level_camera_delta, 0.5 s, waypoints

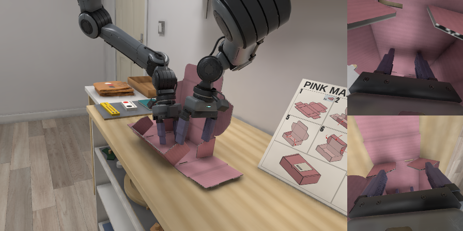R 78 318 697, -15 99 -5, -79 -15 -60, 93. L 12 382 812, 16 93 -34, 86 4 51, 50. Base. Camera 402, 2 34 94, 100 -6 0

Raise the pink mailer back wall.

R502516503506501493471 L496509499499500503501 B500500500
